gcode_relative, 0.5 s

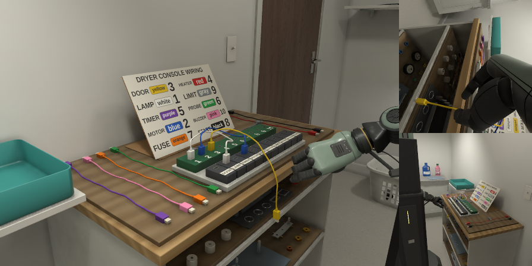R 102 -342 876, -21 -70 -68, 94 -34 5, 11, tips 20 35 149, 21 78 150, 8 52 89, -13 48 80. Base. Camera 884 -50 1267, -73 -60 -32, -63 77 0

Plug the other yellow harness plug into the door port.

G91 G1 X-0.6 Y4.2 Z-63.3 A3.9 B1.3 C0.9 S10.5
